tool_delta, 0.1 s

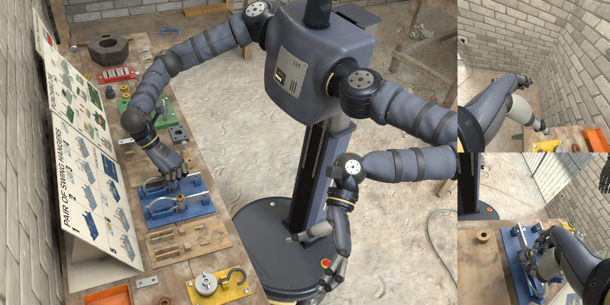R -142 963 895, -1 100 0, 90 1 -44, 5, tips 17 31 106, 19 59 107, 7 43 73, -10 40 64, -21 39 58. L 182 778 487, -73 61 -31, -49 -16 86, 96, tips 15 12 123, 21 -106 124, 4 -106 125, -13 -107 122, -28 -104 102. Base. Camera 1025, 2 69 72, 100 -3 0

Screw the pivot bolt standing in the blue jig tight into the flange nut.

R500499500500501554495t501506498i501493497m500500497r500500497l501500498 L500501499500500500500 B500500500
